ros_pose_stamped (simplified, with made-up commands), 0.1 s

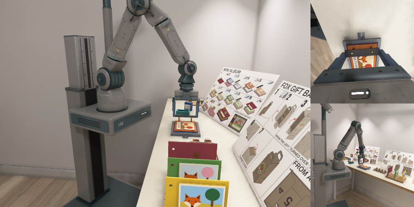R 423 122 60, 3 -8 -100, 91 41 -1, 99. Base. Camera 791 -773 370, -50 83 -26, 86 52 0
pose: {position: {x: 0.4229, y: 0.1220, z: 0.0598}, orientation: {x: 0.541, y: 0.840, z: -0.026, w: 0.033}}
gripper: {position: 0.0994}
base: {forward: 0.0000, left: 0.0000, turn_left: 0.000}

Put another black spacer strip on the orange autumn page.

pose: {position: {x: 0.4230, y: 0.1222, z: 0.0522}, orientation: {x: 0.541, y: 0.840, z: -0.025, w: 0.034}}
gripper: {position: 0.0896}
